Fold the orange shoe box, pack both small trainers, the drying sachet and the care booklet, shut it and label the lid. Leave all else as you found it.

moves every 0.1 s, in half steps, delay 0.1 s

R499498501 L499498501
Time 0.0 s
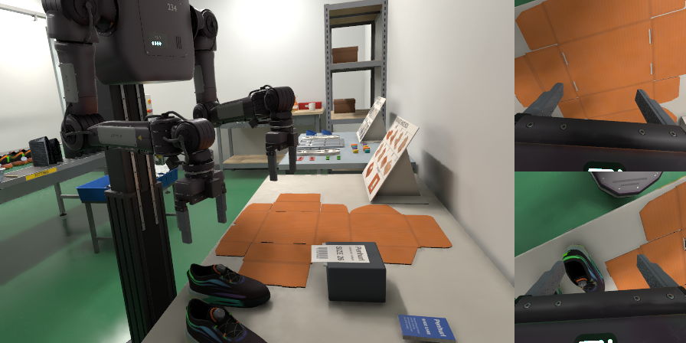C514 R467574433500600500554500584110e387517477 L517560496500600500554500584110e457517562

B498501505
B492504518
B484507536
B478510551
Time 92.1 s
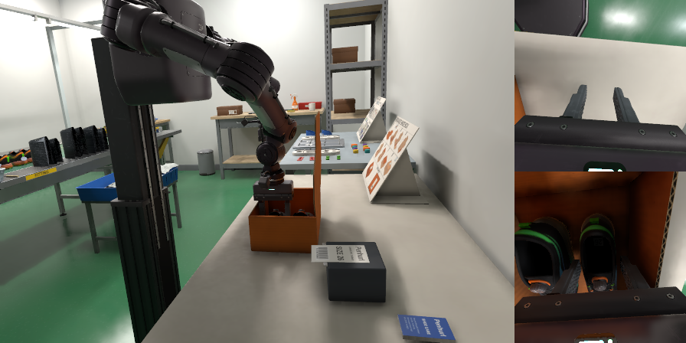C514 R509596488501600500402501522060e495489425 L509567588500600500524500597040e471456637

hold
hold
R497498497 L497496497
hold
L497498497
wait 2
R499454499
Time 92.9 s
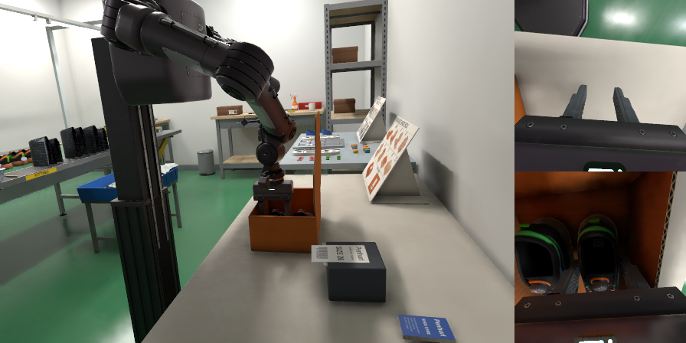C514 R509596488501600500402501522060e495489425 L509567588500600500524500597040e471456637

R497410497
R498398491500502497500e508448473
R497406481500506497500e504448472
R496428457500516497500
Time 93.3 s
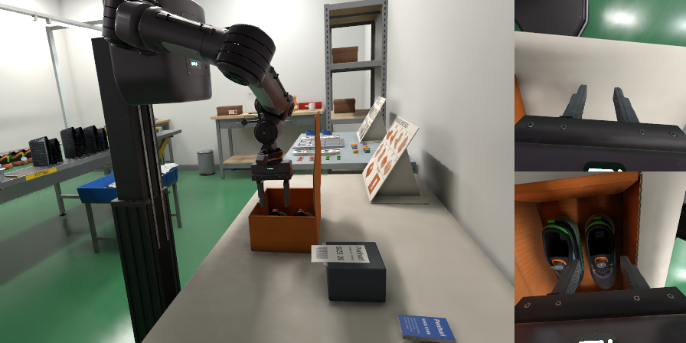C514 R509578487503600500403503523060e496482421 L509567588500600500524500597040e471456637

R495454432502526496500
R493472409503532494500
R494482395503538494500
R494488392502540493500
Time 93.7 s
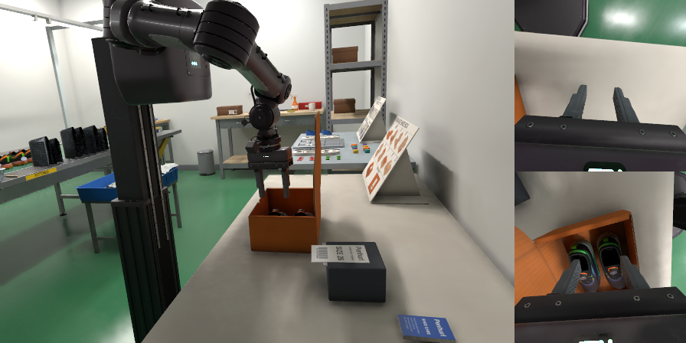C514 R508569468507600500412506546060e484474401 L509567587500600500524500597040e471456637

R492488393503538492500e413476425
R492486393503538492500e408472435
R494486395503540492500
R494488395502538490500
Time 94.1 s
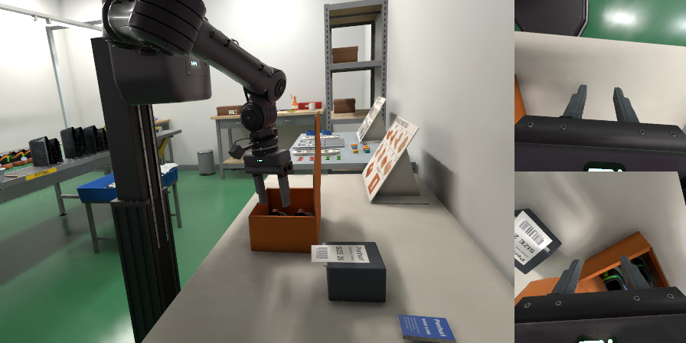C514 R507566445513599500430509571060e464469385 L509567588500600500524500597040e471456637

R494488392500538492500
R498490394503538492500
R503494397503538492521
R513498399503536492500
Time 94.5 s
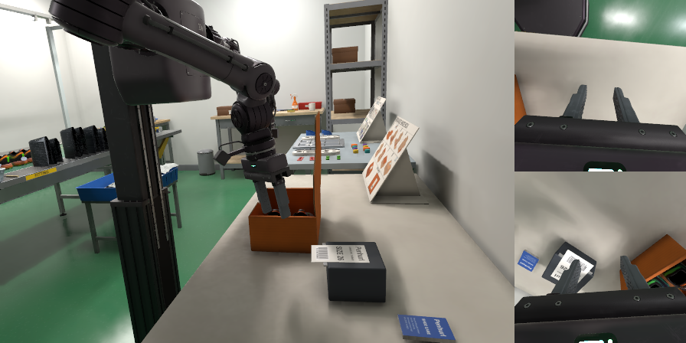C514 R508564421519598497454512588060e443465379 L509567587500600500524500597040e471456637

R524502405505532490500
R535510408505530487500
R545514410505528487500
R552516412506528486500
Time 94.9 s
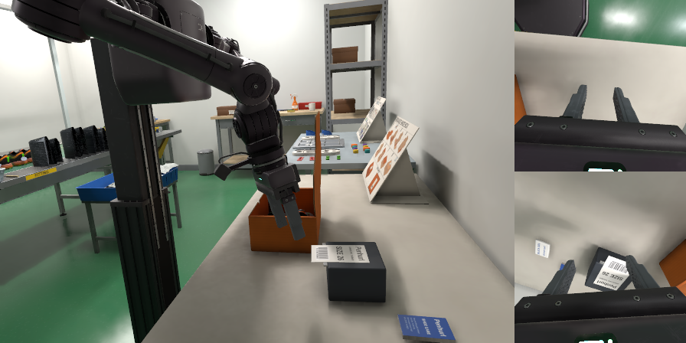C514 R514566403525597496475511596081e436464378 L509567587500600500524500597040e471456637

R556520413506528486500e520502501
R558520412506526486500
R559518414506526486500
R558520415506526486500
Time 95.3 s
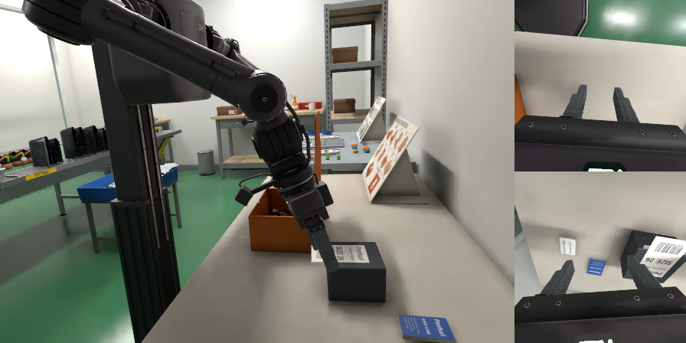C514 R527570383533594495496507600081e439465379 L509567587500600500524500597040e471456637

R556520416506526486500
R553524419505526487500
R550530427503522489500
R533556451503516492500
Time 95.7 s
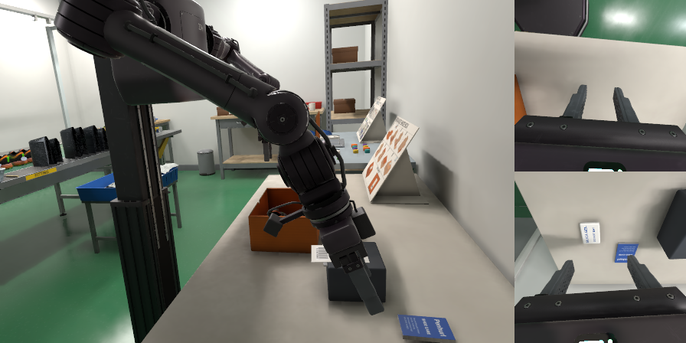C514 R541577363542591491517501598081e451472381 L509567587500600500524500597040e471456637

R514574479502508496500e551544524
R502552496
hold
hold
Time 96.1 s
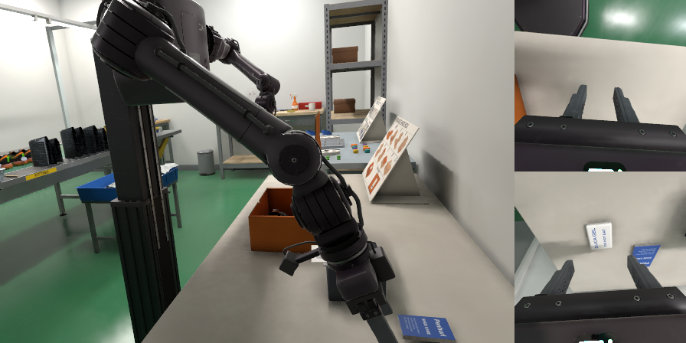C514 R544587359543590491521500598081e457477385 L509567587500600500524500597040e471456637

hold
hold
R500500503
hold
